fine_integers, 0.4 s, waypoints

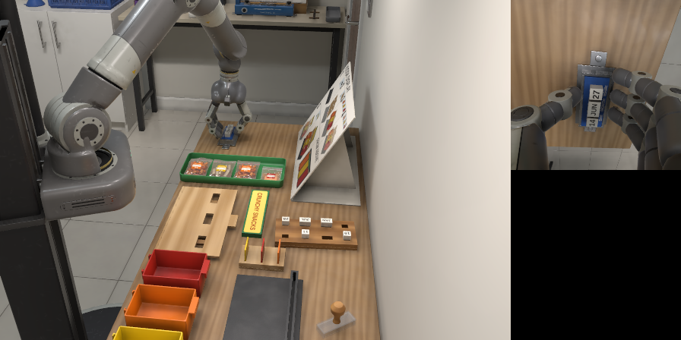R 492 390 829, -5 2 -100, -94 33 5, 38, tips 0 -31 176, 30 29 178, 0 30 178, -30 29 178. Camera 151 -1138 1603, 24 83 -51, 96 -27 0
49215,39005,82864,17954,-25444,-635,3757,0,-3127,17593,3034,2908,17795,0,2960,17798,-3034,2922,17805

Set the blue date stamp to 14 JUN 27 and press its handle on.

48940,38043,86864,17769,-25544,-645,3801,0,-3085,17581,3034,2926,17789,0,2993,17760,-3034,2941,17799
